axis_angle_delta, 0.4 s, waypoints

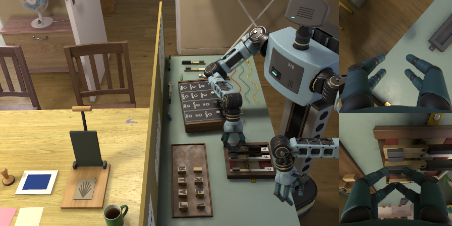R 430 83 77, 17 39 -91, -88 48 4, 26, tips 19 -21 131, 19 22 131, -19 7 126, -19 -7 127. L 421 428 131, -10 39 -92, 98 20 -2, 42, tips 19 29 130, 19 -29 131, -19 -29 131, -19 29 131. Base. Camera 1141 909 1264, -32 -67 -67, -88 47 -4

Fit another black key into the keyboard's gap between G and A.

right position: 0.0 0.0 -1.3; rotation: 0.02 -0.96 0.28 0.4; gripper: 1.1; thumb: 0.0 1.0 -0.3; index: 0.0 -1.6 -0.5; middle: 0.0 -0.1 -0.1; ring: 0.0 0.2 -0.1
left position: 0.0 0.0 0.0; gripper: 4.2; thumb: 0.0 0.0 0.0; index: 0.0 0.0 0.0; middle: 0.0 0.0 0.0; ring: 0.0 0.0 0.0
base: 0.0 0.0 0.0
